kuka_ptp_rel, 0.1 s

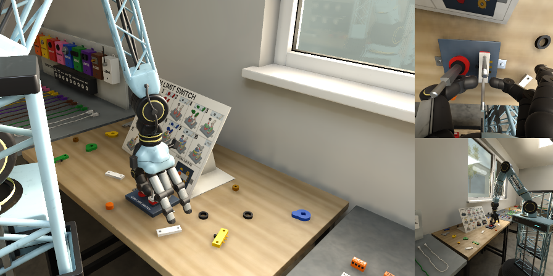R joints 56 28 -11 140 25 13 66, 226 -376 42, 1 0 -100, -92 -39 0, 21, tips 0 -23 158, 30 111 167, 0 21 160, -30 113 167. Torso joints 550. Camera -610 -166 636, 83 -37 -43, -39 -92 3

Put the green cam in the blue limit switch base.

GRIP(21.9)
SET_index({index_x 0.0, index_y 1.6, index_z -1.6})
SET_ring({ring_x 0.0, ring_y 1.7, ring_z -2.1})
